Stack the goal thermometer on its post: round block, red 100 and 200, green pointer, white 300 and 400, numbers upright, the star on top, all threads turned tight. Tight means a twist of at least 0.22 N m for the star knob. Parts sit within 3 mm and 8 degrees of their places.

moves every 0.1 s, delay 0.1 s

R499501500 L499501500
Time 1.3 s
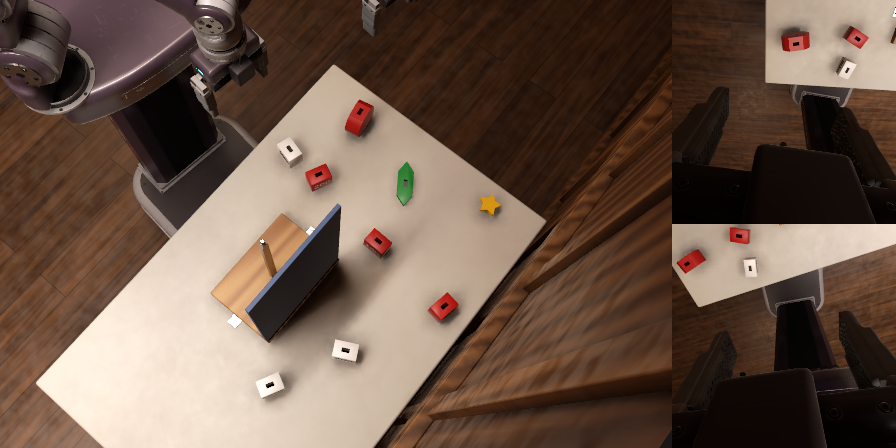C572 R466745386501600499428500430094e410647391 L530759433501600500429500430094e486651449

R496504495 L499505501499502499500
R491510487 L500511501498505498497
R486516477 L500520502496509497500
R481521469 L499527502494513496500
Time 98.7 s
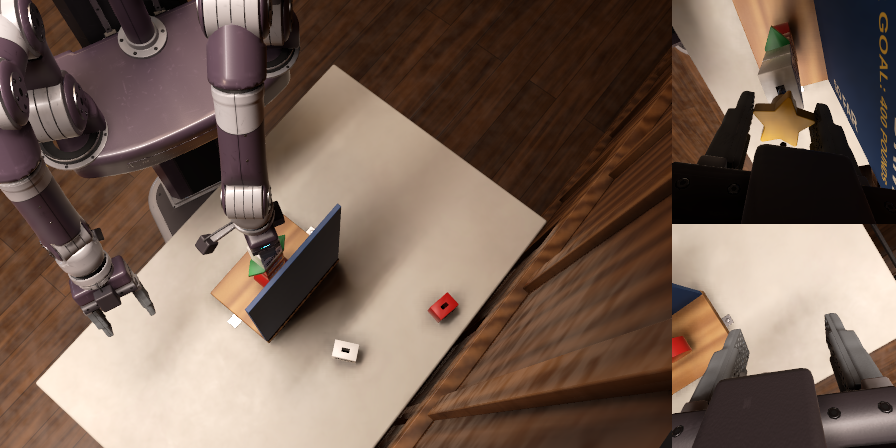C572 R415805302523588458413500451071e396691353 L473793337500600500539500408052e473686383

L500508501499500500500
L500507501
L500507500
L500507500
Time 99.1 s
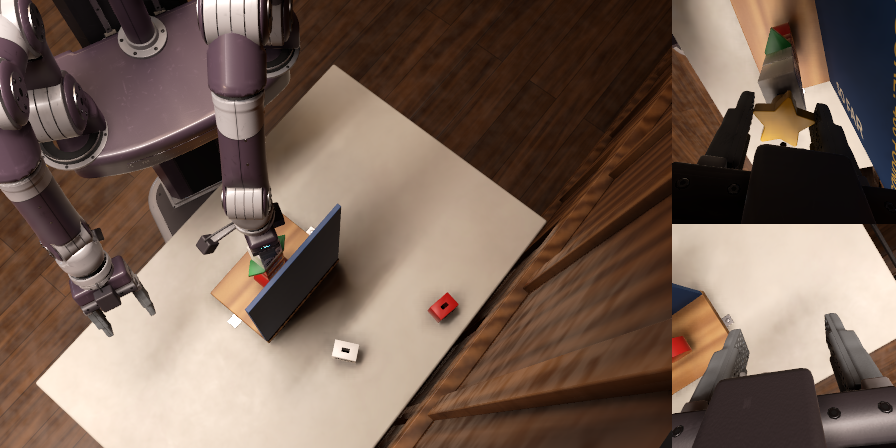C572 R415805302523588458413500451071e396691353 L473796338500600499539499408052e473687383

hold
hold
L500503500500522500500
L500504501500545500500
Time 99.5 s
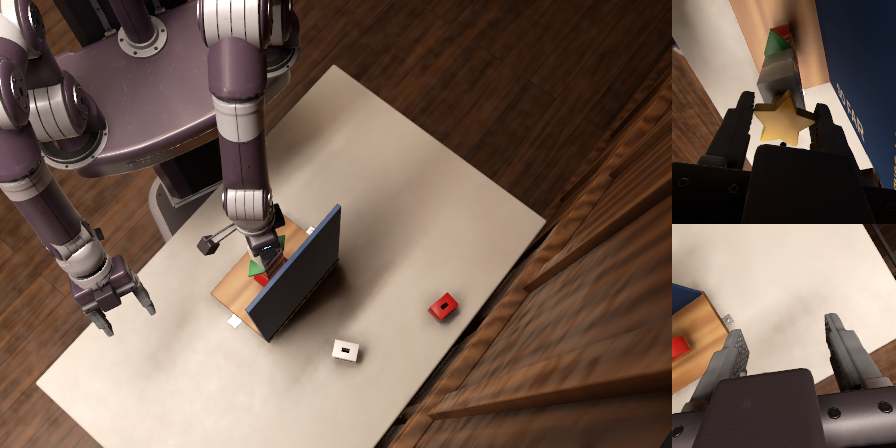C572 R415805302523588458413500451071e396691353 L473797338500600499537499407052e473687382

L500504501500556500500
L499504501500557500500
L499504501501557500500
L499503501501557500500
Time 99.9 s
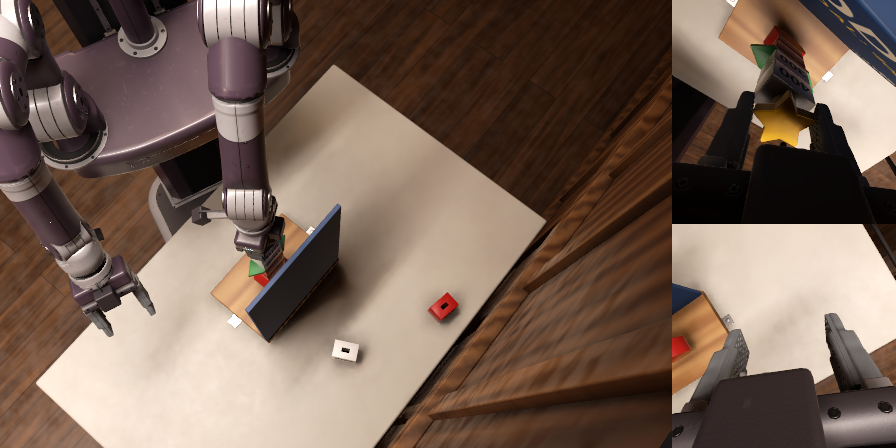C572 R415805302523588458413500451071e396691353 L473797337500600499460499408052e473687382

L499503501501557500500
L500503501501557500500
L500503502501557500500
L500504502501557500500
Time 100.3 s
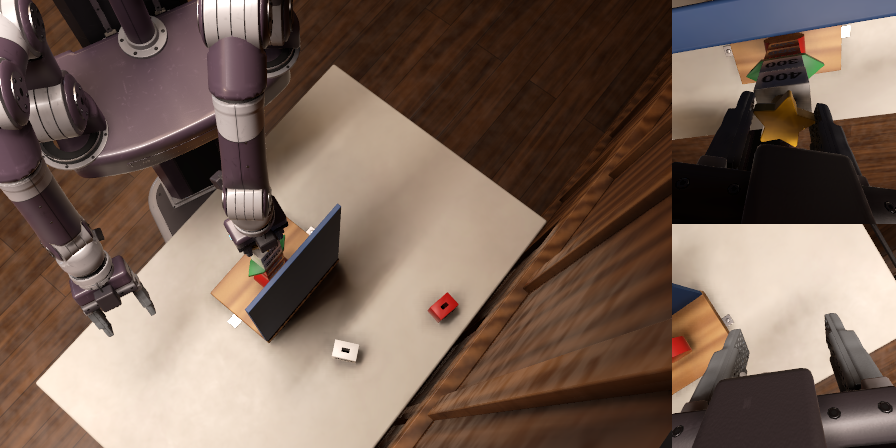C572 R415805302523588458413500451071e396691353 L473797337500600499406500466052e473687382

L500504502501557500500
L500504502501556500500
L500504502501557500500
L500504502501557500500
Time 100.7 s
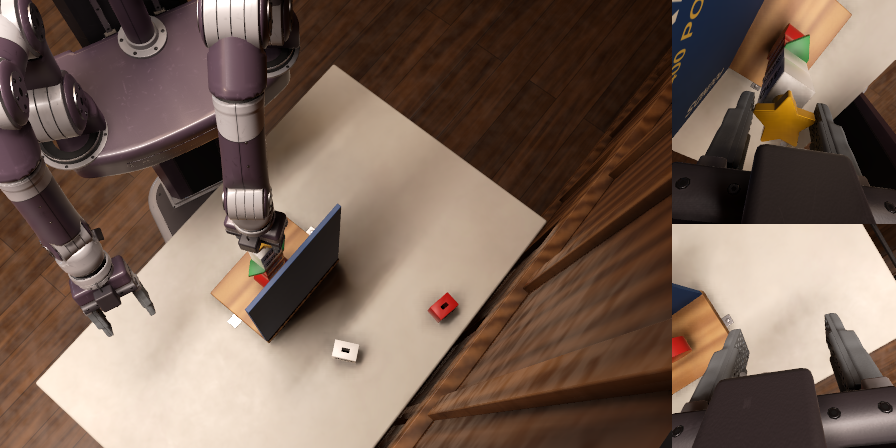C572 R415805302523588458413500451071e396691353 L473797337500600499410501545052e473687382

L501503502501557499500
L501503502501556499500
L501503501501557499500
L501504501501557500500
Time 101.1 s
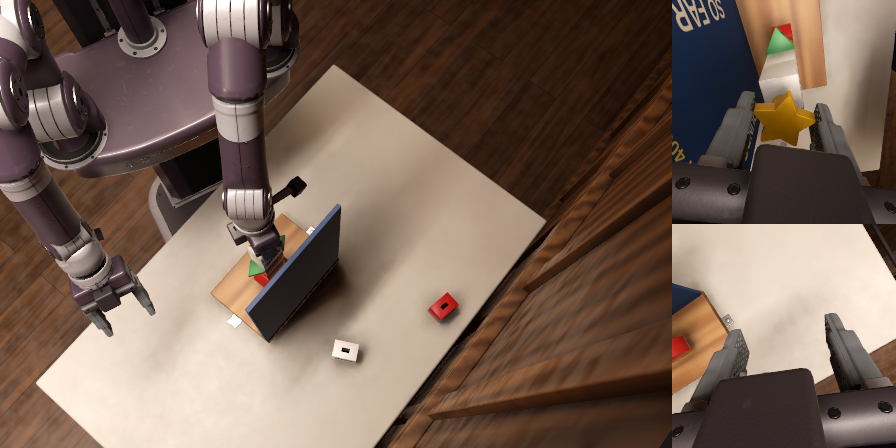C572 R415805302523588458413500451071e396691353 L473797337500600499470501596052e473687382

L501504501501557500500
L501504501501557499500
L501504501501557499500
L501504501501557500500
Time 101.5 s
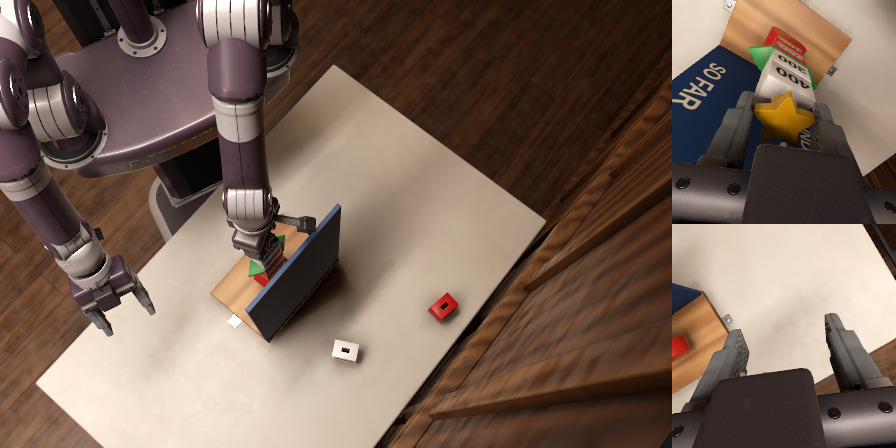C572 R415805302523588458413500451071e396691353 L473797338500600499549501587052e473687381

L501504501501557500500
L501504501501553499500
L501504501500534499500
L501503500500514499500
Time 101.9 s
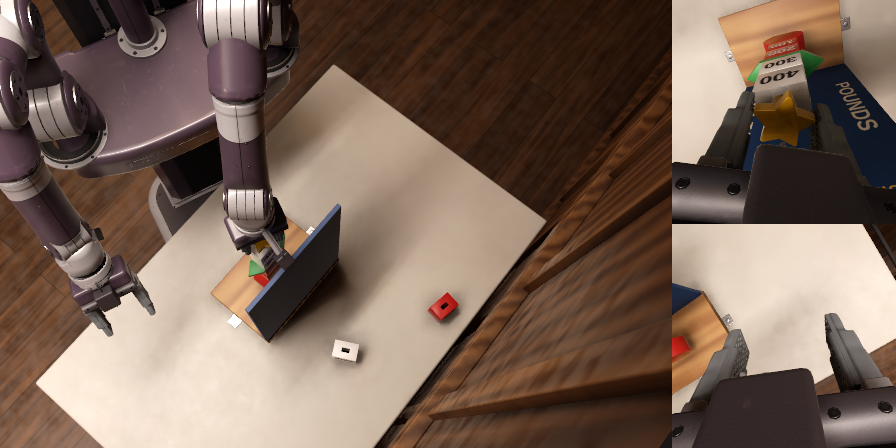C572 R415805302523588458413500451071e396691353 L473797338500600499596501529052e473687381

hold
hold
L501504500500500499513
hold
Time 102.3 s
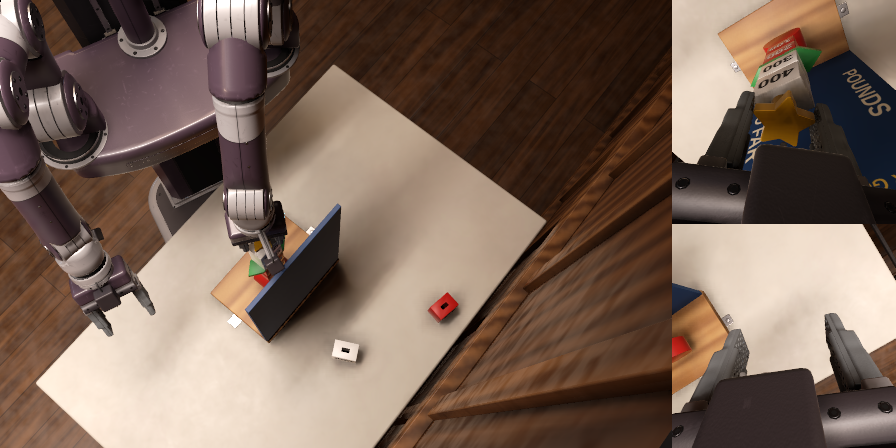C572 R415805302523588458413500451071e396691353 L473797338500600499597500524052e473687381

hold
L500500501
L500500501500497500500
L500501501500478500500
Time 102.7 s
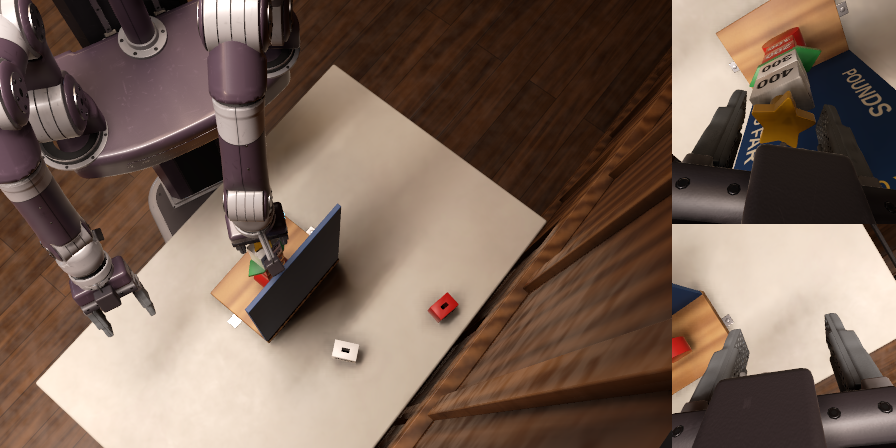C572 R415805302523588458413500451071e396691353 L473797338500600499597500524065e473687381

L500501500500457500500
L500501501500447500500
L500500501500444500500
L500500501500444500500
